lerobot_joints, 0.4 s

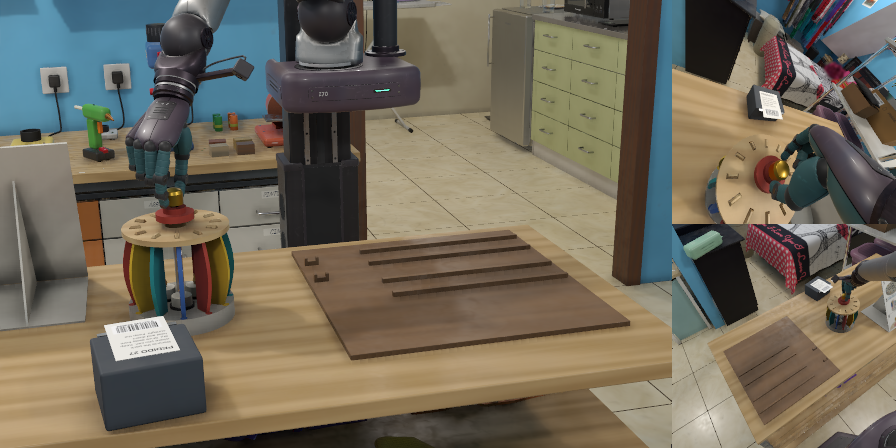R joints 36 50 3 77 4 16 -9, 621 -353 191, 0 0 -100, 87 -49 0, 20, tips 15 23 124, 15 71 125, 7 43 74, -10 40 66, -21 39 60. Torso joints 830. Base. Camera 1966 -395 561, -93 20 -30, 21 98 -3
{"j1.pos": 36.1, "j2.pos": 50.1, "j3.pos": 2.9, "j4.pos": 77.0, "j5.pos": 3.5, "j6.pos": 16.0, "j7.pos": -8.6, "grip.pos": 20, "thumb_x.pos": 14.9, "thumb_y.pos": 22.7, "thumb_z.pos": 124.2, "index_x.pos": 15.2, "index_y.pos": 71.2, "index_z.pos": 125.0, "middle_x.pos": 6.6, "middle_y.pos": 43.4, "middle_z.pos": 73.8, "ring_x.pos": -9.7, "ring_y.pos": 40.3, "ring_z.pos": 65.6, "little_x.pos": -21.5, "little_y.pos": 39.2, "little_z.pos": 59.6, "t1.pos": 830.1, "forward.pos": 0.0, "left.pos": 0.0, "turn_left.pos": 0.0}

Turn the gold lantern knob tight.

{"j1.pos": 36.1, "j2.pos": 50.1, "j3.pos": 2.8, "j4.pos": 77.0, "j5.pos": 3.5, "j6.pos": 16.0, "j7.pos": -8.6, "grip.pos": 15, "thumb_x.pos": 15.0, "thumb_y.pos": 24.0, "thumb_z.pos": 124.2, "index_x.pos": 15.3, "index_y.pos": 64.2, "index_z.pos": 125.1, "middle_x.pos": 6.6, "middle_y.pos": 43.5, "middle_z.pos": 74.0, "ring_x.pos": -9.7, "ring_y.pos": 40.4, "ring_z.pos": 65.5, "little_x.pos": -21.3, "little_y.pos": 39.6, "little_z.pos": 59.0, "t1.pos": 830.1, "forward.pos": 0.0, "left.pos": 0.0, "turn_left.pos": 0.0}
